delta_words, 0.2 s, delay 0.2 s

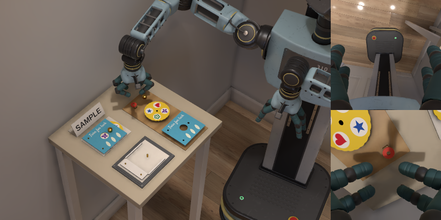R -84 1439 1337, 1 100 0, -97 1 -26, 30, tips 19 -23 109, 19 23 109, -19 23 109, -19 -23 109. L 381 1292 1085, 0 100 0, -88 0 47, 112, tips 19 66 131, 19 -66 131, -19 -66 131, -19 66 131. Base. Camera 1496, 1 75 66, 100 -2 0

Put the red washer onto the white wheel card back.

R left 9 down 20 away 2 ccw 13 open 1t500500500i500500499m500500499r500500499 L right 0
